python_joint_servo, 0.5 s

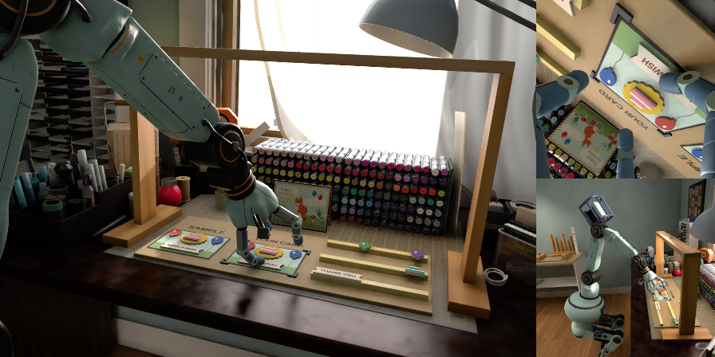R joints 21 0 119 0 14 -111, 496 -196 52, 51 -27 -82, 4 96 -29, 76, tips 0 -48 147, 38 22 146, -41 24 146. Torso joints 23. Base. Camera -275 -432 408, 91 30 -28, 32 -95 4
arm.servo_j([0.368, -0.002, 2.072, -0.004, 0.240, -1.943])
arm.gripper.move(0.076)
arm.move_thumb(0.000, -0.048, 0.147)
arm.move_index(0.038, 0.022, 0.146)
arm.move_middle(-0.041, 0.024, 0.146)
torso.move(0.023)
base.move(0.000, 0.000, 0.000)

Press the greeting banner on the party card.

arm.servo_j([0.367, 0.011, 2.078, -0.010, 0.220, -1.936])
arm.gripper.move(0.085)
arm.move_thumb(0.000, -0.047, 0.146)
arm.move_index(0.050, 0.029, 0.148)
arm.move_middle(-0.041, 0.023, 0.147)
